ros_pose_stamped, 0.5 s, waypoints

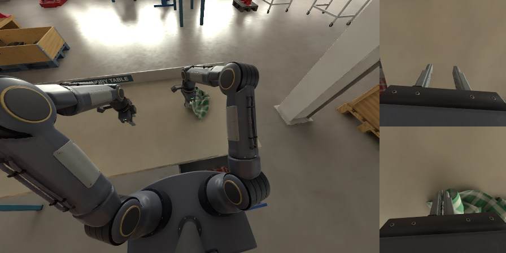R 593 -110 952, -2 8 -100, 97 23 0, 4. L 502 210 1001, 14 0 -99, 99 0 14, 45. Base. Head -12 57. Camera 42 -14 1569, 53 -11 -84, -20 -98 0
right_pose: {position: {x: 0.5927, y: -0.1096, z: 0.9523}, orientation: {x: -0.620, y: -0.783, z: -0.028, w: 0.032}}
right_gripper: {position: 0.0036}
left_pose: {position: {x: 0.5019, y: 0.2096, z: 1.0011}, orientation: {x: 0.706, y: 0.705, z: 0.050, w: 0.050}}
left_gripper: {position: 0.0445}
base: {forward: 0.0000, left: 0.0000, turn_left: 0.000}
head: {pan: -0.202, tilt: 1.002}

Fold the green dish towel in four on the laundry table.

right_pose: {position: {x: 0.5919, y: -0.1111, z: 0.9726}, orientation: {x: -0.628, y: -0.777, z: -0.037, w: 0.015}}
right_gripper: {position: 0.0059}
left_pose: {position: {x: 0.4996, y: 0.2105, z: 1.0011}, orientation: {x: 0.743, y: 0.663, z: 0.077, w: 0.055}}
left_gripper: {position: 0.0475}
